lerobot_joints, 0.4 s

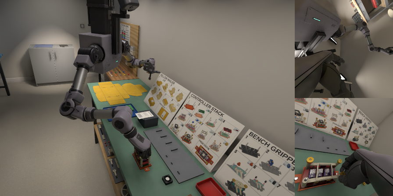R joints 5 46 100 47 -66 1, 505 -488 89, -1 0 -100, 99 12 -1, 7, tips 15 37 124, 22 59 125, 5 57 125, -11 40 61, -27 37 56. L joints -11 53 138 158 -36 -166, 358 107 349, 74 -64 18, 66 65 -39, 96, tips 15 12 123, 26 -105 124, 5 -106 125, -16 -106 122, -40 -102 103. Torso joints 471. Base. Camera 694 -1106 727, -26 86 -44, 95 32 7
{"right_j1.pos": 5.2, "right_j2.pos": 46.4, "right_j3.pos": 100.3, "right_j4.pos": 47.3, "right_j5.pos": -66.0, "right_j6.pos": 0.5, "right_grip.pos": 7, "right_thumb_x.pos": 15.3, "right_thumb_y.pos": 36.8, "right_thumb_z.pos": 123.6, "right_index_x.pos": 21.6, "right_index_y.pos": 59.5, "right_index_z.pos": 125.0, "right_middle_x.pos": 5.0, "right_middle_y.pos": 57.3, "right_middle_z.pos": 125.0, "right_ring_x.pos": -11.4, "right_ring_y.pos": 40.2, "right_ring_z.pos": 60.9, "right_little_x.pos": -27.0, "right_little_y.pos": 37.2, "right_little_z.pos": 55.9, "left_j1.pos": -11.0, "left_j2.pos": 52.7, "left_j3.pos": 138.3, "left_j4.pos": 158.2, "left_j5.pos": -36.5, "left_j6.pos": -166.2, "left_grip.pos": 100, "left_thumb_x.pos": 15.1, "left_thumb_y.pos": 12.0, "left_thumb_z.pos": 123.1, "left_index_x.pos": 25.9, "left_index_y.pos": -105.5, "left_index_z.pos": 124.4, "left_middle_x.pos": 5.0, "left_middle_y.pos": -106.2, "left_middle_z.pos": 125.3, "left_ring_x.pos": -16.1, "left_ring_y.pos": -106.3, "left_ring_z.pos": 121.7, "left_little_x.pos": -39.7, "left_little_y.pos": -102.1, "left_little_z.pos": 103.2, "t1.pos": 471.0, "forward.pos": 0.0, "left.pos": 0.0, "turn_left.pos": 0.0}

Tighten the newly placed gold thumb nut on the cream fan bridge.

{"right_j1.pos": 11.6, "right_j2.pos": 26.5, "right_j3.pos": 99.3, "right_j4.pos": -0.1, "right_j5.pos": -84.9, "right_j6.pos": 46.6, "right_grip.pos": 0, "right_thumb_x.pos": 16.7, "right_thumb_y.pos": 50.4, "right_thumb_z.pos": 118.3, "right_index_x.pos": 20.5, "right_index_y.pos": 52.3, "right_index_z.pos": 122.7, "right_middle_x.pos": 5.0, "right_middle_y.pos": 49.9, "right_middle_z.pos": 121.5, "right_ring_x.pos": -11.4, "right_ring_y.pos": 40.7, "right_ring_z.pos": 57.3, "right_little_x.pos": -27.0, "right_little_y.pos": 37.7, "right_little_z.pos": 53.6, "left_j1.pos": -11.0, "left_j2.pos": 52.3, "left_j3.pos": 138.4, "left_j4.pos": 157.6, "left_j5.pos": -36.5, "left_j6.pos": -165.8, "left_grip.pos": 100, "left_thumb_x.pos": 15.0, "left_thumb_y.pos": 12.0, "left_thumb_z.pos": 123.1, "left_index_x.pos": 25.9, "left_index_y.pos": -105.4, "left_index_z.pos": 124.4, "left_middle_x.pos": 5.0, "left_middle_y.pos": -106.2, "left_middle_z.pos": 125.3, "left_ring_x.pos": -16.1, "left_ring_y.pos": -106.3, "left_ring_z.pos": 121.7, "left_little_x.pos": -39.7, "left_little_y.pos": -102.0, "left_little_z.pos": 103.2, "t1.pos": 471.1, "forward.pos": -0.1, "left.pos": 0.0, "turn_left.pos": 0.0}
